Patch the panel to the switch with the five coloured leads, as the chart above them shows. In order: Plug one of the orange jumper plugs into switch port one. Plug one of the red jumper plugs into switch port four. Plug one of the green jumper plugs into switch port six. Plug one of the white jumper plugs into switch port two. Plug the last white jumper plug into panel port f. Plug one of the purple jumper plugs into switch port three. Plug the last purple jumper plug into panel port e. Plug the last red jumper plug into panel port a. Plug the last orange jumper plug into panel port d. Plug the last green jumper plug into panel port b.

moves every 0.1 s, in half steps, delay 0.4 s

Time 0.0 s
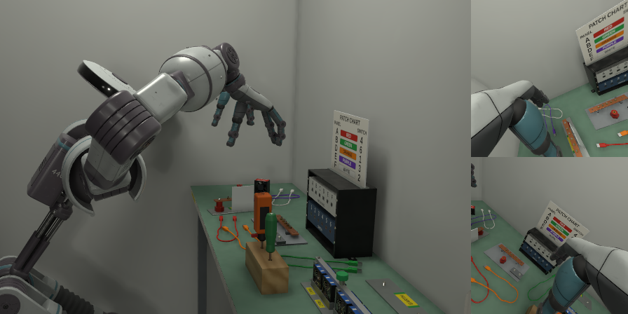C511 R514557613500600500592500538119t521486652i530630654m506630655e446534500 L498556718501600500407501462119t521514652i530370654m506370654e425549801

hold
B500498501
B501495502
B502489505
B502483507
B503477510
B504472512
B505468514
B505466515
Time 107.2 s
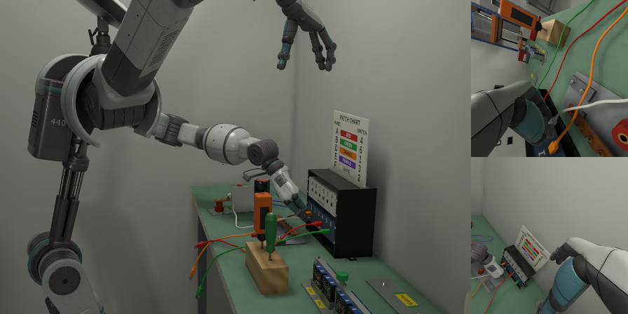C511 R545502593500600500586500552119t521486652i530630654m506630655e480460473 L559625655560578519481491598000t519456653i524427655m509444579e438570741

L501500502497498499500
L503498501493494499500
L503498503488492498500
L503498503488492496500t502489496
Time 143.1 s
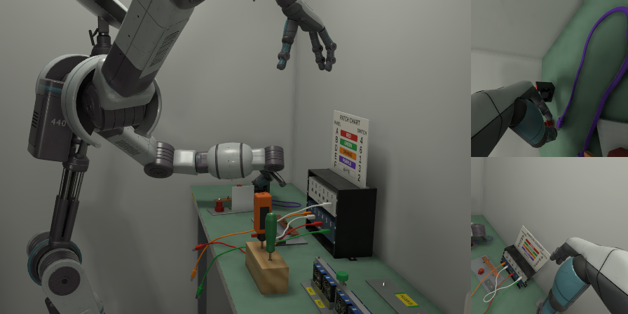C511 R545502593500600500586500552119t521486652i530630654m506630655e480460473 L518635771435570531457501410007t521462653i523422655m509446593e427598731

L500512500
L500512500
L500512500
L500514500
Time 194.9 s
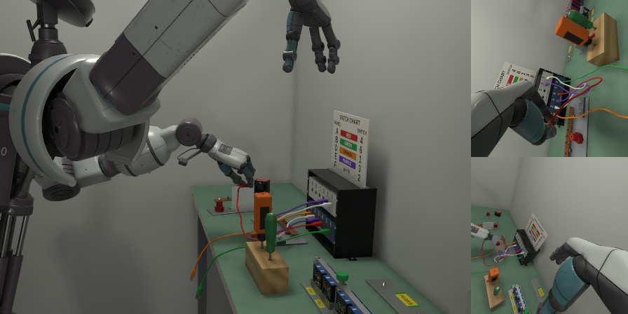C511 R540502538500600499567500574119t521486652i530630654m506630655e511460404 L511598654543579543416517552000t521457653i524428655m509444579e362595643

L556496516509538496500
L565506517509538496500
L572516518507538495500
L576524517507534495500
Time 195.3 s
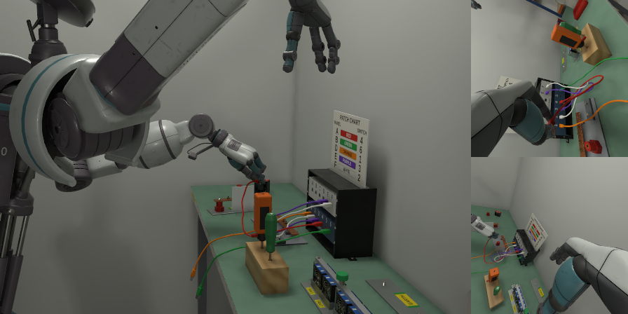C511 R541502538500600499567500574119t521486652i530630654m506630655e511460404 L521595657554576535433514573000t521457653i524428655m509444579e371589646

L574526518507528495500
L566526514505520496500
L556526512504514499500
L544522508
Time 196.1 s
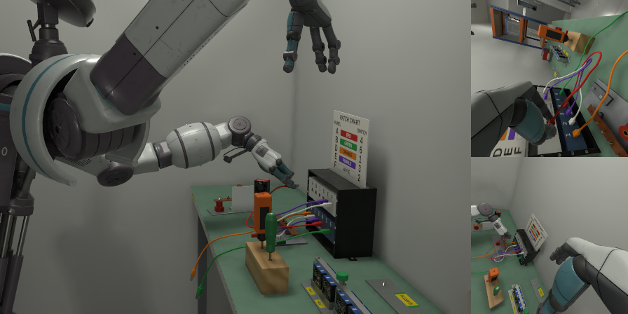C511 R541502538500600499567500574119t521486652i530630654m506630655e511460404 L548601663570571514471510595000t521457653i524428655m509444579e405582641

hold
L499500503
L498500501500502500500
L500500500
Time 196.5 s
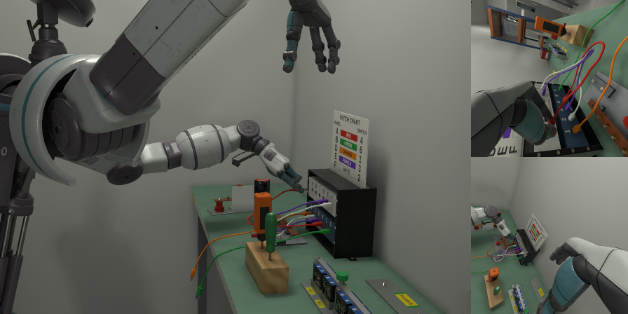C511 R541502538500600500567500574119t521486652i530630654m506630655e511460404 L554604664570570513472509596000t521457653i524428655m509444579e412580638

hold
hold
hold
hold
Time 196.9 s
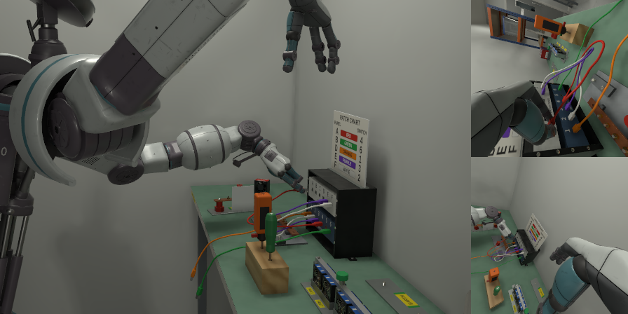C511 R540502538500600500567500574119t521486652i530630654m506630655e511461404 L555604664570570513473509596000t521457653i524428655m509444579e413580638

L505500502501502502500
L510500504501504502500
L512498504501506502500
L512500502501504502500
L512500502
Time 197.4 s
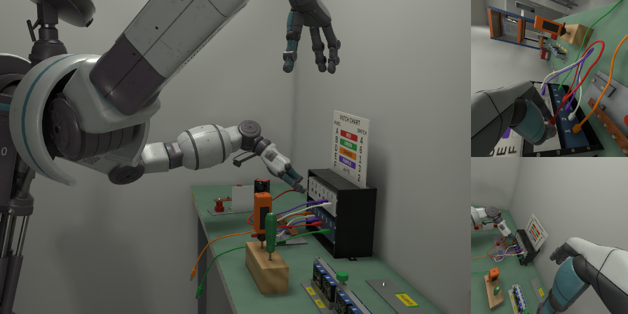C511 R541502538500600500567500574119t521486652i530630654m506630655e512461404 L555604664570570513473509596000t521457653i524428655m509444579e413580638

L510500503
L510498503
L507500501
L509500501
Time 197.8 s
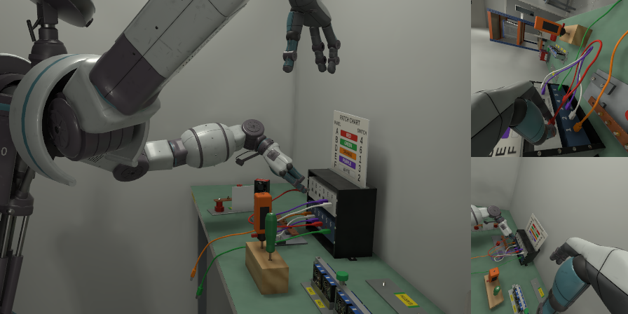C511 R541502538500600500567500574119t521486652i530630654m506630655e511460404 L557604665570571511476509597000t521457653i524428655m509444579e417577637

L509500501
L509500501
L508500503
L510500503
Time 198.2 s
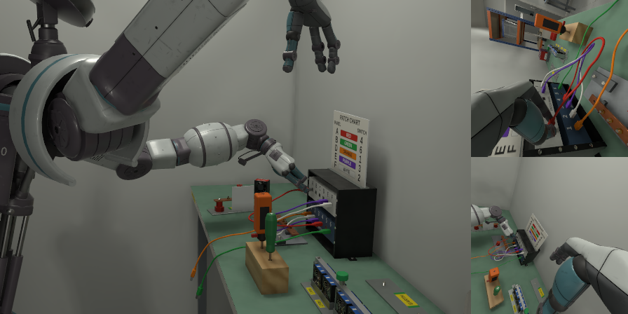C511 R540502538500600500567500574119t521486652i530630654m506630655e511460404 L559604665569571511476508597000t521457653i524428655m509444579e420575636

L512500502
L512502504
hold
hold
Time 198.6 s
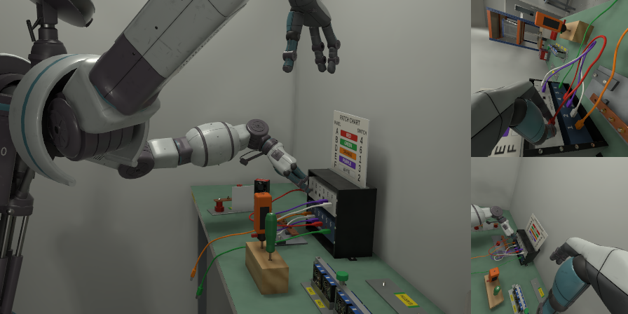C511 R540502538500600500567500574119t521486652i530630654m506630655e512461404 L560604665569571511476508597000t522457653i524428655m509444579e422574636

L501502502
hold
L503502501
hold
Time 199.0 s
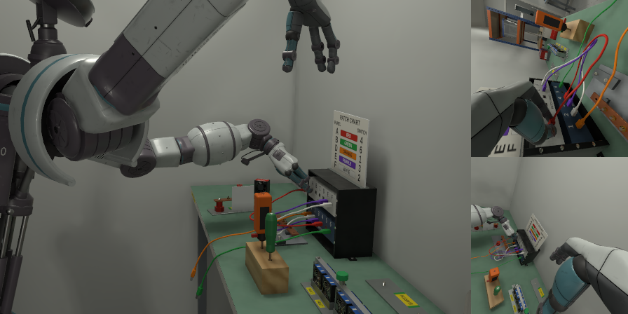C511 R540502538500600500567500574119t521486652i530630654m506630655e511461404 L561604665569571511476508597000t522456653i524428655m509444579e423573635

hold
hold
L500500500
hold
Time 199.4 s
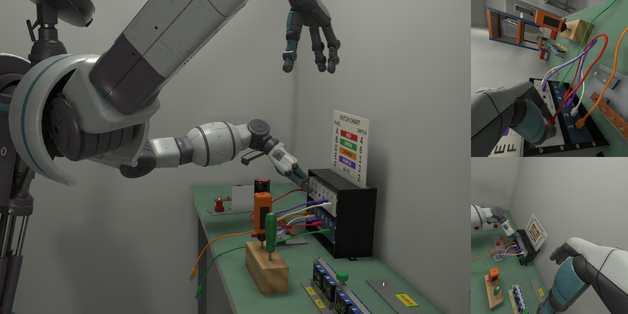C511 R540502538500600500567500574119t521486652i530630654m506630655e512461404 L561604665569571511476508597000t522456653i524428655m509444579e423574635

hold
hold
L500500500
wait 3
Lt502489497i502512496
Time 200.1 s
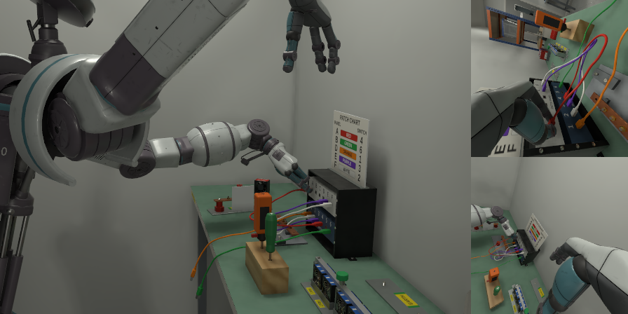C511 R540502538500600500567500574119t521486652i530630654m506630655e512461404 L561604665569571511476508597000t521457653i524428655m509444579e422574635

Lt501496499i501505499
Lt500501500i500499500
hold
Lt500501500i500499500
hold
Lt500503500i499498500
Li499497499
hold
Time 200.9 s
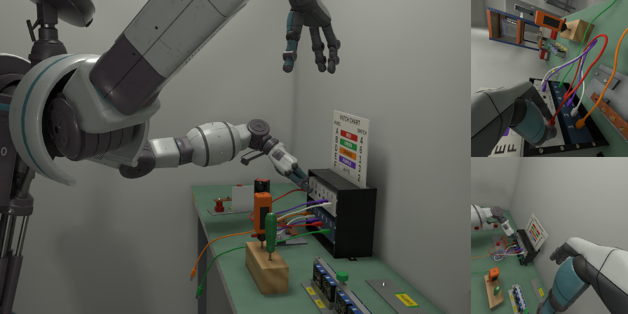C511 R540502538500600500567500574119t521486652i530630654m506630655e511461404 L561604665569571511476508597003t521458653i524426656m509444579e422574635

Lt501500500i500499500
Lt500499500i500499500m500500502
L498502501503502497500m500502505
L494504502506506493500i500501500m500502510
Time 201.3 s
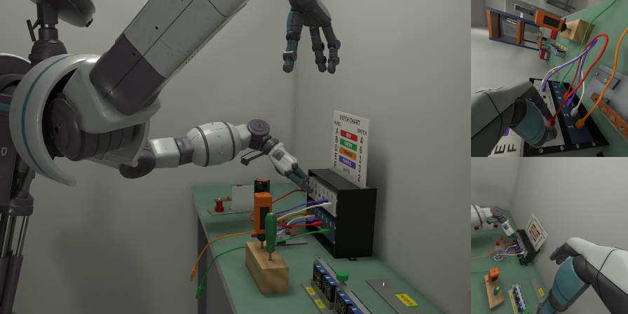C511 R541502538500600500567500574119t521486652i530630654m506630655e512461404 L561604665569571511476508597006t521461653i524424655m509444579e422574635

L491506504508508493500i500501500m500501505
L491504504508506493500m500500503
Lm500500503
Lm500500503
Lm500500503
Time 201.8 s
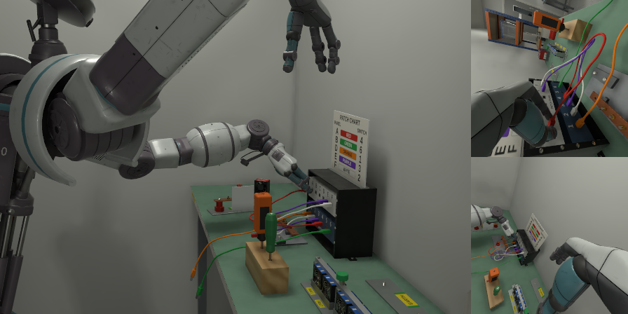C511 R541502538500600500567500574119t521486652i530630654m506630655e512461404 L561604665571569511478507597005t521460653i524423655m509446584e422575636

Lm500500503
hold
Lt500496500m500500503
Lt500494500
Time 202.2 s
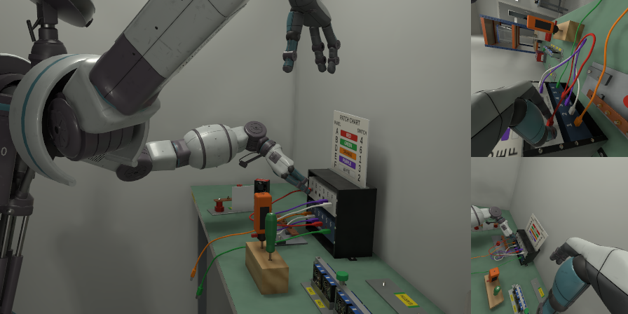C511 R540502538500600500567500574119t521486652i530630654m506630655e512461404 L559605666574567512481504598005t521460653i524423655m509446589e420577636

hold
Lt500495500
Lt500497500
Lt501487495i502515495m500500498
Lt503472488i505530488m500500496
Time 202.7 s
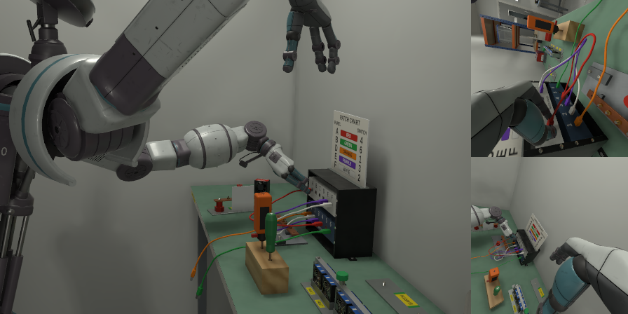C511 R540502538500600500567500574119t521486652i530630654m506630655e512461404 L559605666574567512481504598002t521457653i524423655m509446593e420576636

Lt505460479i508541479
Lt506461480i508540480m500500496
Lm500500496
Lm500500496
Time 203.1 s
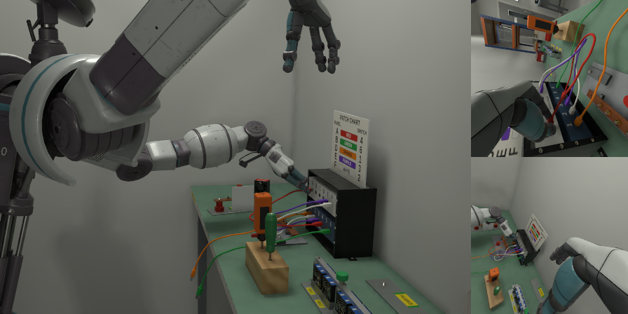C511 R541502538500600500567500574119t521486652i530630654m506630655e512461404 L559605666574567512481504598000t521453653i524424655m509446592e420576636

Lt506463481m500500496
L503500501
L510500504502502499500m500500496
L517500506
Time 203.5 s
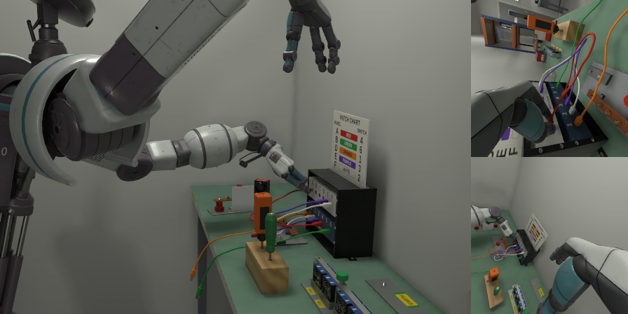C511 R541502538500600500567500574119t521486652i530630654m506630655e511461404 L560605666574567512480504598000t521452652i524425654m509446587e420576636

L523500510m500500496
L526502511
L528502510500498500500m500499498
hold
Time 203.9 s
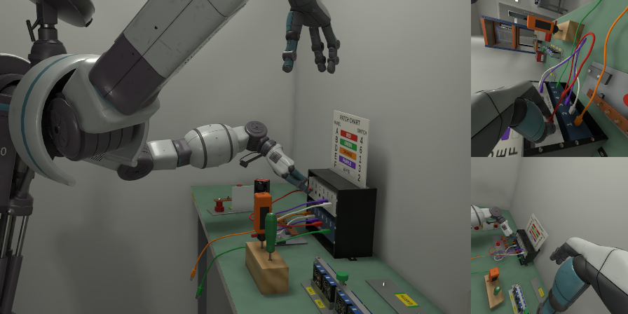C511 R540502538500600500567500574119t521486652i530630654m506630655e512461404 L560605666574567511481504598000t522451652i524425655m509446582e421576636

L519502510
L514502507
L505502502
L497504499
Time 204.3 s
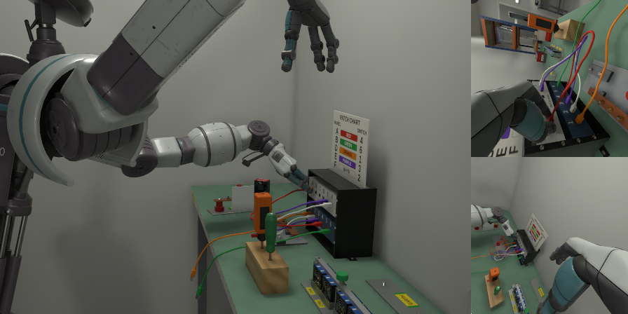C511 R540502537500600500567500574119t521486652i530630654m506630655e511460404 L562604667573567511482504598000t523451652i525424655m509445579e425573634

L495504498
L494502496
hold
hold
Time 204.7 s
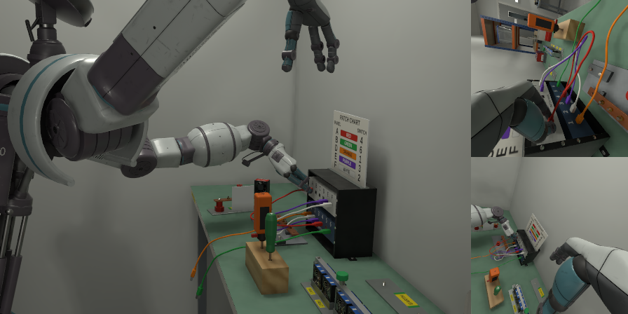C511 R540502537500600500567500574119t521486652i530630654m506630655e511461404 L562604667573567511482504598000t523451652i524424655m509445579e424574635

L499500498
hold
L499500498
hold
hold
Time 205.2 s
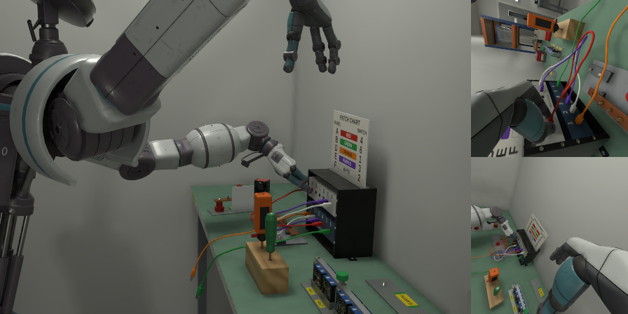C511 R541502538500600500568501574119t521486652i530630654m506630655e512460404 L561605666574567512481504598000t522451652i524425655m509445579e422575635

Lt503478491i504523491
Lt500498499i500502499
Lt500501500i500499500
hold
Lt501500500
L500500500i500499500
Lt501501500i500498500
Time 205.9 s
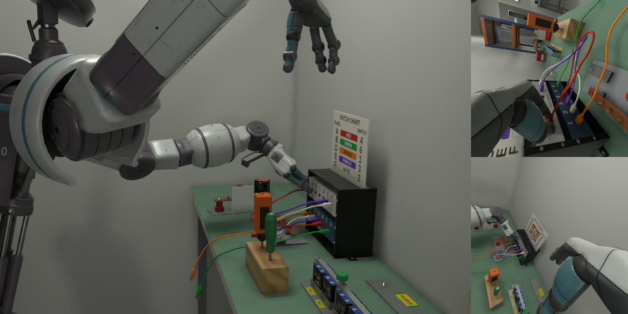C511 R541502538500600500567500574119t521486652i530630654m506630655e512461404 L561605666574567512481504598000t522452652i524424655m509445579e422575635

hold
L497496499t501501499
L495488498500498500500t500501500i500501500
L488474498501494502500i500502500
L481462497500490504500t499500500i500503500
L474456495499486507500t500501500m500501503
L468460491497482508500t500504500i500501500m500500505e450504526
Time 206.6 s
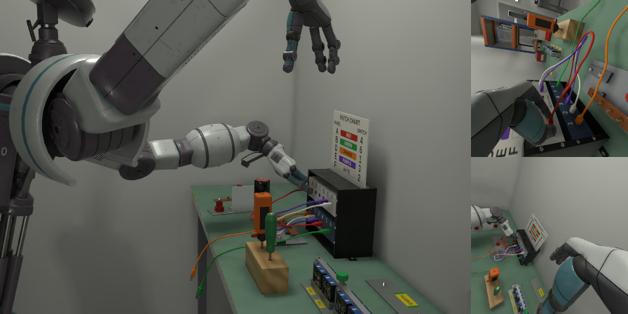C511 R541502538500600500567500574119t521486652i530630654m506630655e512461404 L561604666574567512481504598002t522455652i524420655m509445579e422575635

L464468491495474509500t500505501m500501505e443506529
L461478490494470511500m500500509
L461484490492468512500
L461488488492466512500m500499505
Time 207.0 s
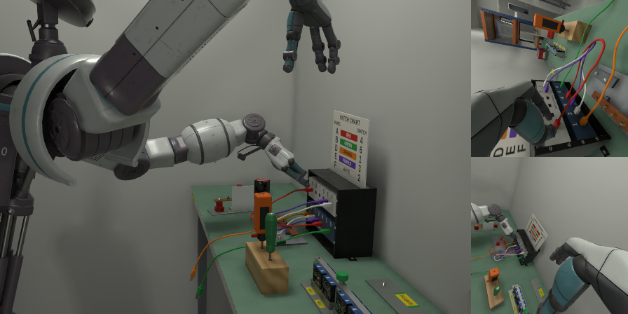C511 R541502538500600500567500574119t521486652i530630654m506630655e512461404 L558598665571569516475503597001t522456652i524423655m509445579e416576638

L461488488492466512500m500500503
L461486490493466514500m500500503
L462486492493466514500
L461488490493464514500
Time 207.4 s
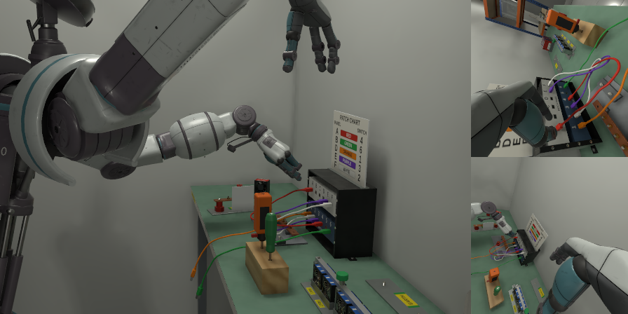C511 R540502538500600500567500574119t521486652i530630654m506630655e512461404 L550593664561575527455504589006t521461653i524423655m509446589e405577643

L459492489490464513500
L456494487489466511500
L452500487489466509500
L449504486488466507500
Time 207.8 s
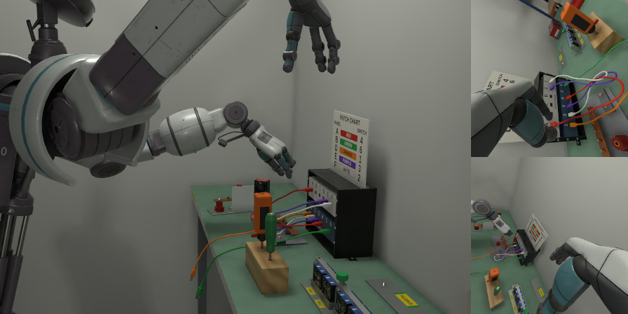C511 R540502538500600500567500574119t521486652i530630654m506630655e512461404 L541590662546581536435504576006t521461653i524423655m509446592e396577647

L445508486485464506500
L445508486485464506500
L444508484485466506500
L446508483484466504500
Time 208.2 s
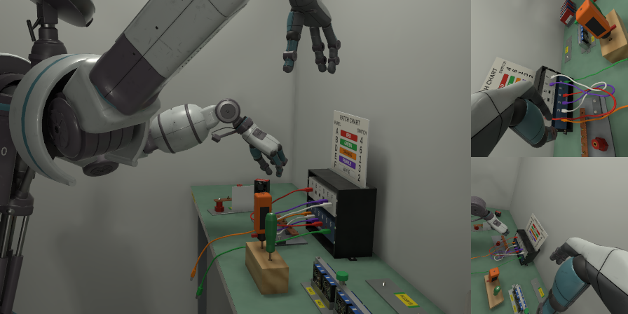C511 R541502538500600500567500574119t521486652i530630654m506630655e512461404 L532589660530587540418503557006t521461653i524423655m509446593e390577649

L446508483484466504500
L445510486485464506500
L445508486485464506500
L443510486485466506500
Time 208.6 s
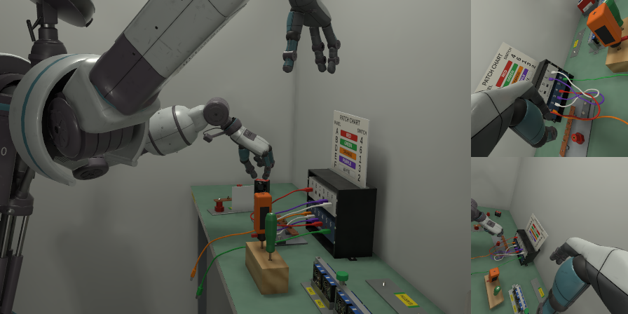C511 R540502538500600500567500574119t521486652i530630654m506630655e512461404 L520591657517591537406504534006t521461653i524423655m509446593e382581649

L442510485485466506500
L445508486485466506500
L445510486485464506500e470508499
L445514487484464504500
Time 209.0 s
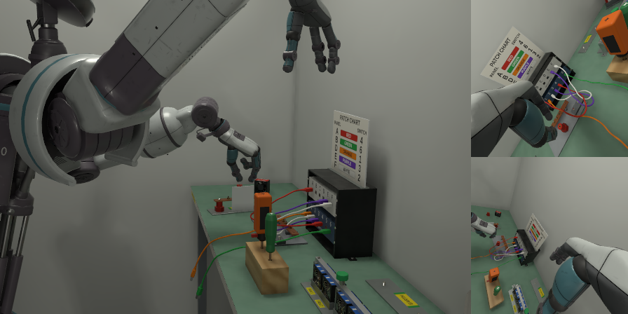C511 R540502538500600500567500574119t521486652i530630654m506630655e512461404 L508593653507595530401504510006t521461653i524423655m509446593e374584648

L447522487486466502500
L450528488487466499500
L452536487488466496500
L456542487487464494500
